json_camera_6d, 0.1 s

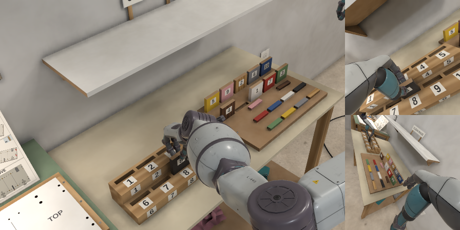R 787 -419 1573, 6 76 64, -99 -4 14, 119, tips 21 -14 152, 30 130 154, 6 130 155. L 23 131 1308, 4 74 67, 67 48 -57, 10, tips 21 -42 153, 29 -71 155, 6 -72 155. Base. Camera 1824, -7 -76 -64
{"right": {"position": [0.787, -0.419, 1.573], "rotation": [-0.133, 0.645, -0.753, -0.989, -0.039, 0.141], "gripper": 0.119, "thumb": [0.021, -0.014, 0.152], "index": [0.030, 0.130, 0.154], "middle": [0.006, 0.130, 0.155]}, "left": {"position": [0.023, 0.131, 1.308], "rotation": [0.739, -0.471, 0.481, 0.673, 0.475, -0.567], "gripper": 0.010, "thumb": [0.021, -0.042, 0.153], "index": [0.029, -0.071, 0.155], "middle": [0.006, -0.072, 0.155]}, "base": [0.000, 0.000, 0.000]}

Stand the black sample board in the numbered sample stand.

{"right": {"position": [0.787, -0.419, 1.573], "rotation": [-0.133, 0.645, -0.753, -0.989, -0.039, 0.141], "gripper": 0.119, "thumb": [0.021, -0.014, 0.152], "index": [0.030, 0.130, 0.154], "middle": [0.006, 0.130, 0.155]}, "left": {"position": [0.023, 0.136, 1.312], "rotation": [0.739, -0.471, 0.482, 0.672, 0.475, -0.567], "gripper": 0.000, "thumb": [0.023, -0.059, 0.148], "index": [0.029, -0.058, 0.150], "middle": [0.006, -0.066, 0.152]}, "base": [0.000, 0.000, 0.000]}
